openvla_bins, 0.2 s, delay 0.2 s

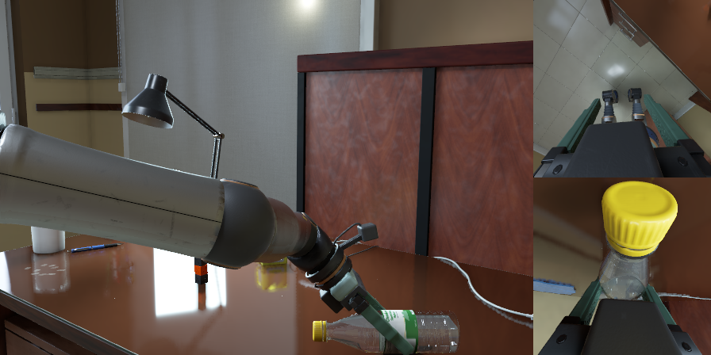R 204 245 817, 71 70 9, 2 -15 99, 59. L -546 -85 749, 0 99 15, 99 -2 11, 80. Camera 1138, 0 -99 -15

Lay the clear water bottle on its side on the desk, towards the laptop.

128 126 128 127 128 127 255 128 128 128 128 128 128 255
